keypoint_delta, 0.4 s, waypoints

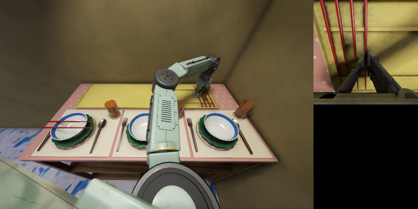R 304 509 578, 0 100 0, -100 0 1, 5. Base. Head 20 47. Camera 533, 0 73 68, 100 0 0

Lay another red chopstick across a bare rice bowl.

R479416482496500500506500503 B500500500 E499500
